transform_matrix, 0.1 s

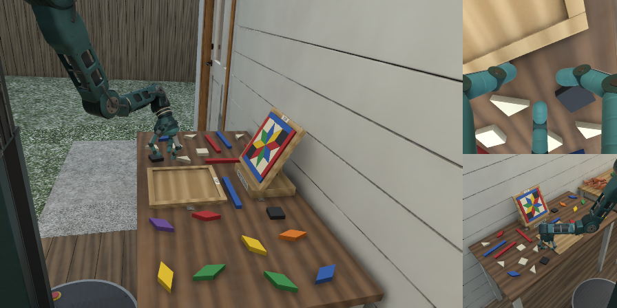R 394 229 881, 0 -1 -100, -56 83 -1, 49, tips 0 -39 150, 26 15 146, -26 15 146. Base. Camera 226 -930 1431, 33 85 -42, 94 -32 9
matrix: -0.825 -0.565 -0.001 0.394 -0.565 0.825 -0.013 0.229 0.008 -0.010 -1.000 0.881; gripper: 0.049; thumb: 0.000 -0.039 0.150; index: 0.026 0.015 0.146; middle: -0.026 0.015 0.146
base: 0.000 0.000 0.000

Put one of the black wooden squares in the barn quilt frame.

matrix: -0.611 -0.792 0.001 0.375 -0.792 0.611 -0.005 0.282 0.003 -0.003 -1.000 0.868; gripper: 0.060; thumb: 0.000 -0.042 0.149; index: 0.036 0.021 0.149; middle: -0.036 0.021 0.149
